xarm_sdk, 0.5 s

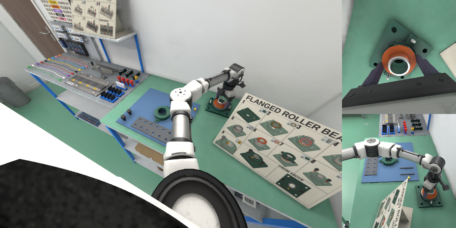R 886 -29 901, 0 0 -100, -72 -70 0, 88. Base. Head 26 50. Camera 239 34 1438, 58 28 -77, 44 -90 0
arm.set_servo_cartesian([885.9, -28.7, 901.5, 180.0, -0.1, -45.8])
arm.set_gripper_position(676)
base.move(0.0, 0.0, 0.0)
head.move(25.8, 49.9)

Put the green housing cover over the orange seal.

arm.set_servo_cartesian([885.9, -28.7, 911.4, 180.0, -0.1, -45.8])
arm.set_gripper_position(792)
base.move(-0.2, 0.1, 0.0)
head.move(25.7, 49.9)
